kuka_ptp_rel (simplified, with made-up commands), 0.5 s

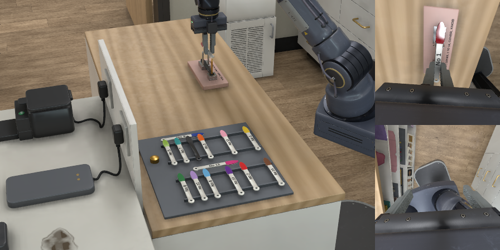R joints -30 -13 4 114 -16 90 53, 252 -170 281, 0 0 -100, -31 -95 0, 110. L joints -6 41 -2 74 -20 68 -21, 565 205 109, -1 1 -100, -55 -83 0, 11. Torso joints 495. Base. Camera -666 1672 1000, 57 -63 -53, -75 -66 -2

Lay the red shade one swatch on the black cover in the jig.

L: PTP_REL {A1 -0.03, A2 0.18, A3 -0.01, A4 -0.08, A5 0.00, A6 -0.08, A7 0.05}
L: GRIP(8.3)
